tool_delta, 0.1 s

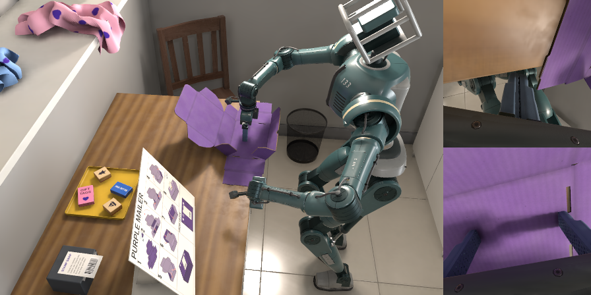R 83 1175 1381, -1 100 0, 17 0 98, 105. L 113 1204 1042, 10 79 61, 14 -62 77, 0. Base. Camera 2009, -1 68 73, 100 2 0

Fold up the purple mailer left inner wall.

R496501518501498499500 L504522494500500500505 B500500500
